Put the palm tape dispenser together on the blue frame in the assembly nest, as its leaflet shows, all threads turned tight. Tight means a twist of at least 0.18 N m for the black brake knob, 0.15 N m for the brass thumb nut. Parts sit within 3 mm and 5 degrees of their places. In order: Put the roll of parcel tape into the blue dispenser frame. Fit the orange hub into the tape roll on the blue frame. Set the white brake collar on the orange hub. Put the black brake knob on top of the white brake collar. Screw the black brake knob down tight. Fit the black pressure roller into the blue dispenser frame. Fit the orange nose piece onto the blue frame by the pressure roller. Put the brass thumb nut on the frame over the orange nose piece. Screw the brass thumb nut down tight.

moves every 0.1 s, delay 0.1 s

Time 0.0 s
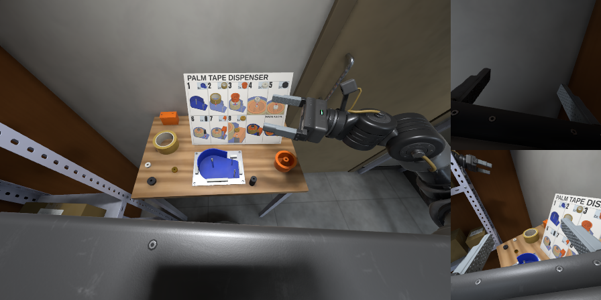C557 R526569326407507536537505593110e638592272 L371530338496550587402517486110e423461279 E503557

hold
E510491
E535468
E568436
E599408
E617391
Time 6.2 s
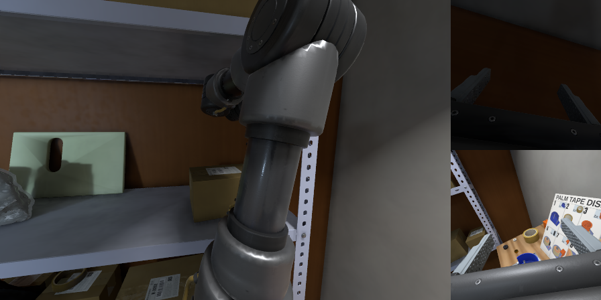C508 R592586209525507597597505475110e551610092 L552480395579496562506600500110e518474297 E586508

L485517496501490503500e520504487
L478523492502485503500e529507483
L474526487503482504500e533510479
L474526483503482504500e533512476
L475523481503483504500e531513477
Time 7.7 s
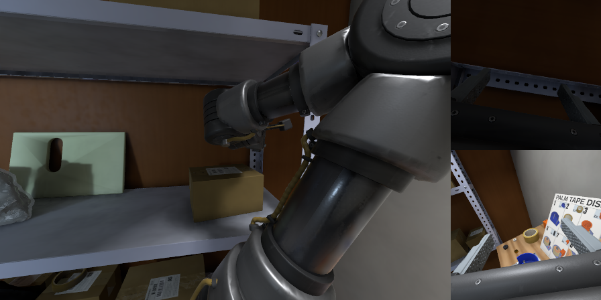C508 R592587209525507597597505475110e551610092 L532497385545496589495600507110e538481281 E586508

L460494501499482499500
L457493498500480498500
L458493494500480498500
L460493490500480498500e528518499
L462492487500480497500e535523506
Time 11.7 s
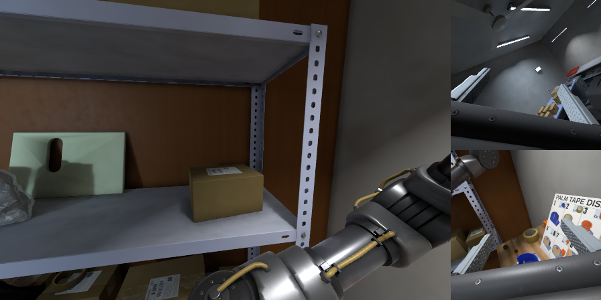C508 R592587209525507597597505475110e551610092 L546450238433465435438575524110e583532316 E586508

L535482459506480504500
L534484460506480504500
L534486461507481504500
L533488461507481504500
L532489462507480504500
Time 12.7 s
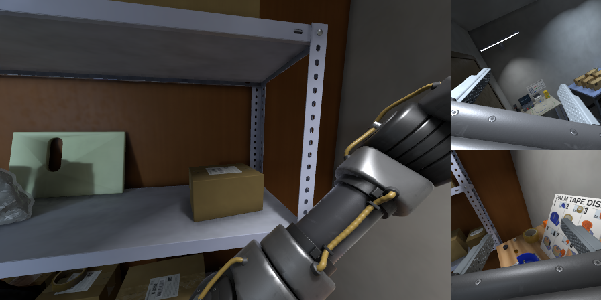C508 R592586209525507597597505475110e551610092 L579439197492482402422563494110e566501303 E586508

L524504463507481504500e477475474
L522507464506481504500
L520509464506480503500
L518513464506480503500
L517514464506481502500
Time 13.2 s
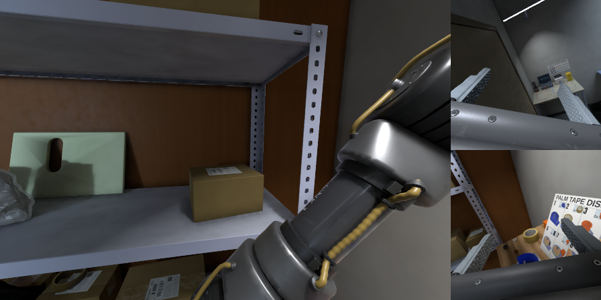C508 R592587209525507597597505475110e551610092 L590443180522493403422559478110e558492291 E586508

L513515468505483502500
L510514473504485501500
L506511481503489500500
L503507489501493500500
L502503496500496500500
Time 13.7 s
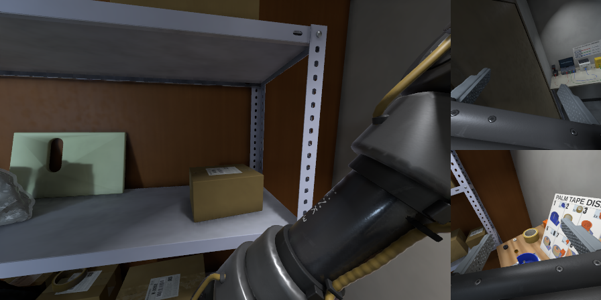C508 R592587210525507597597505475110e551610092 L596450165548502412429560462110e547488273 E586508

hold
hold
hold
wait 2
E498501
E488505
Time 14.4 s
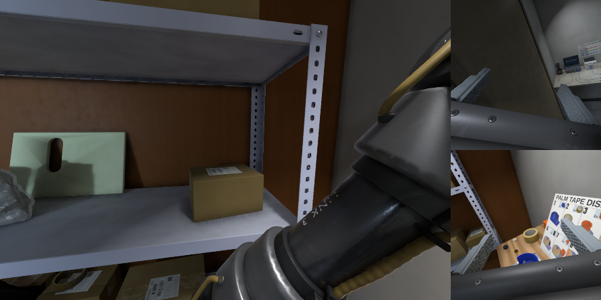C508 R592587209525507597597505475110e551610092 L596451164550502414430560461110e547487272 E586508

E469513
E443524
E416536
E390547
E368557
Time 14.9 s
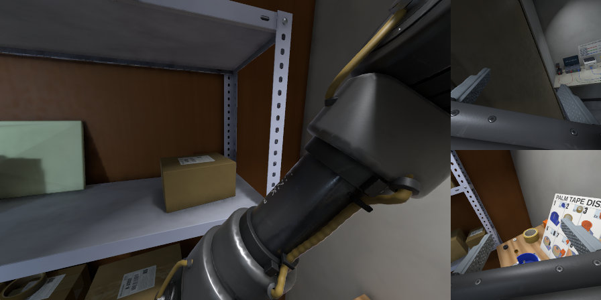C514 R593584235499507600600505501110e584607110 L609448192571502430443560444110e534485283 E571514

E350564
E336570
E328573
E327574
E331572
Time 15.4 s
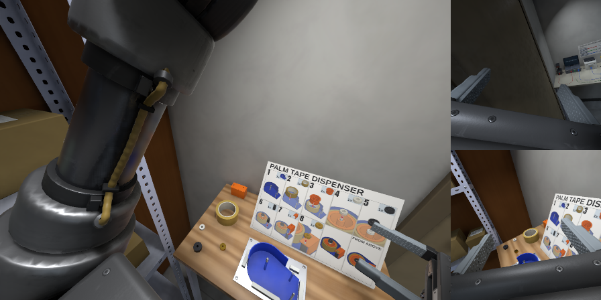C535 R556576306425507566566505575110e643600216 L599440289600502506504560420110e480477293 E523535

E341568
E355562
E375553
E399543
E426532
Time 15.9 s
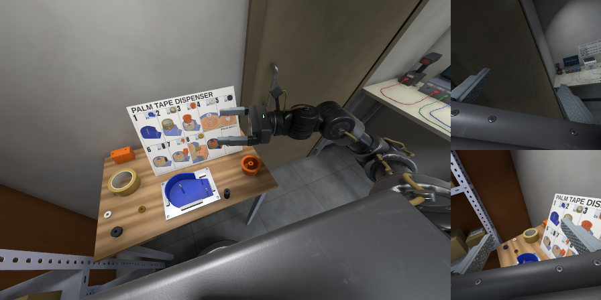C555 R482570329401507491491505599110e607593330 L524434349564502577561560448110e439470265 E476555

E455519
hold
hold
hold
hold
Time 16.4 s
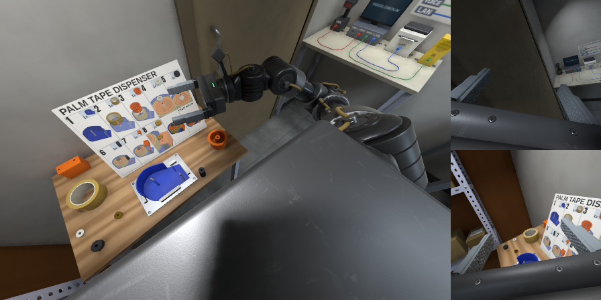C560 R463568325405507470471505595110e584592352 L499432353547502588570560461110e434469254 E464560

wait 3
R500497500 L500498500
R500492500e500492500 L500493500e501491498
R500486499e500485500 L500486499e500484498
R500480499e500480500 L499479499e501479499
R500475499e499477502 L499475499e505479500
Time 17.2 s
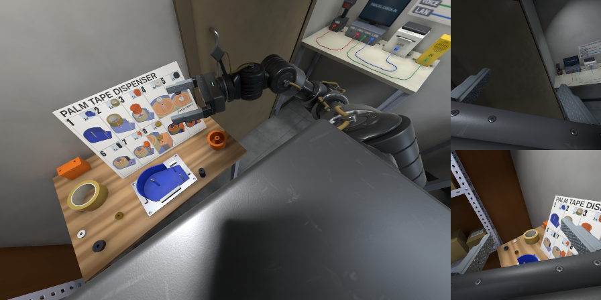C560 R463568325405507470471505595110e584591352 L499432353547502588570560461110e434469253 E464560

R500474500e498477502 L500475499e505478500
R500477500e499478501 L501477500e503479500
R500479500e500479500 L500479500e501479500
R500481500e500480499 L500480500e499480500
R500480500e500480499 L499479499e500479500
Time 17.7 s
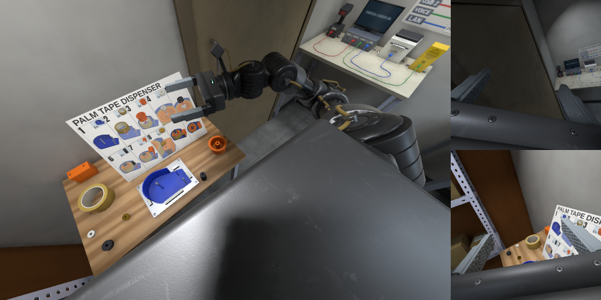C560 R463566325405507470471505595110e584589353 L499431353547502588570560461110e435467253 E464560

R499480499e500480499 L499480499e499479500
R499479499e500479500 L500479499e500479500
R500479500e500479500 L500479500e501479501
R500479500e500479500 L500479500e501479501
R500480500e500480499 L500480500e500479500
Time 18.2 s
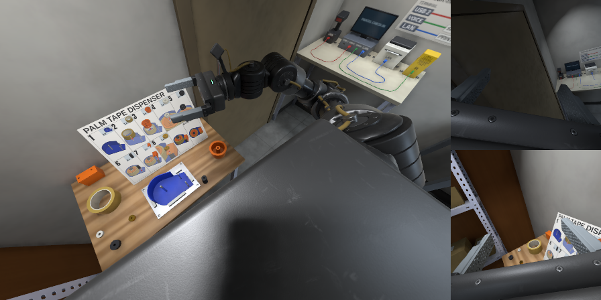C560 R463566325405507470471505595110e584589353 L499431353547502588570560461110e436467253 E464560

R500480500e500480499 L500480500e500479500
R500479500e500479500 L499479499e500479500
R500480499e500480500 L500480499e500480500
R500481499e500481499 L500481499e499480501
R500485500e502483497 L500485500e495480501
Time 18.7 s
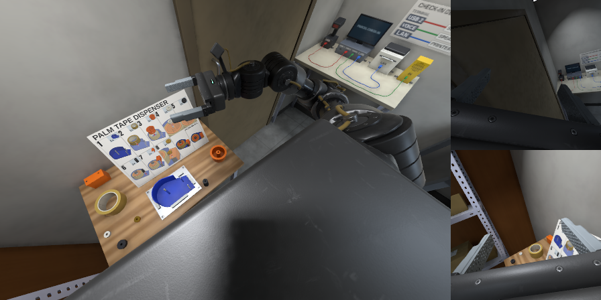C560 R463566325405507470471505595110e584589353 L499431353547502588570560461110e435467253 E464560

R500491500e502488497 L500491500e494485501
Le497494501
L499499500
hold
hold
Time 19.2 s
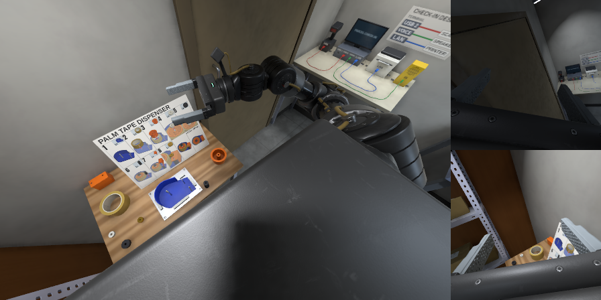C560 R463568325405507470471505595110e584592352 L499432353547502588570560461110e434469253 E464560

hold
hold
B499500506
B498500516
B497500529
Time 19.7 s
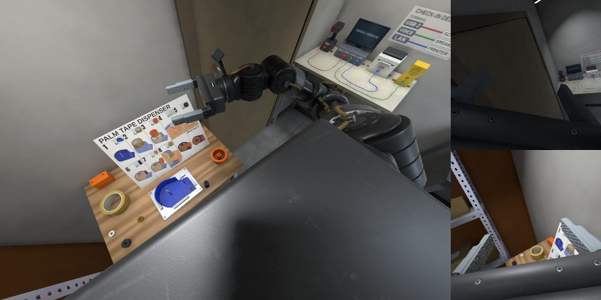C560 R463568325405507470471505595110e584591352 L499432353547502588570560461110e433469253 E464560

R498500499 L497499498 B496500541
B494500552
R497499498 L496499498 B493500560
R498499498 B493500567
B492499572
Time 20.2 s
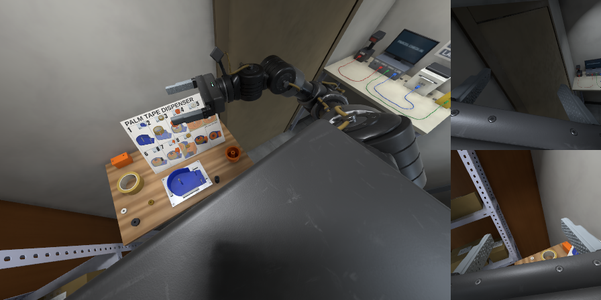C560 R462568325405507470471505595110e584592352 L499432353547502588570560461110e434469253 E464560

L500500499 B491499575
L500500499 B491499577
B492499575
B492499572
B492499567
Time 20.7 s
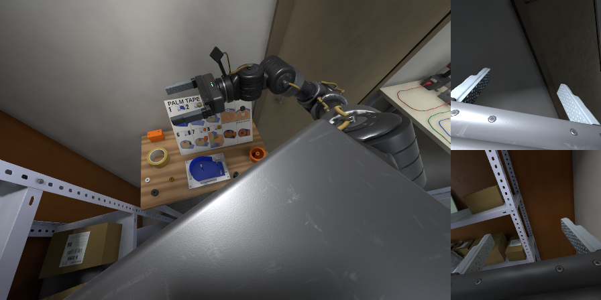C560 R462568325405507470471505595110e584592353 L499432353547502588570560461110e433469253 E464560

B493500560
B494500551
B496500541
L502500501 B497500529
R501500501 B498500517
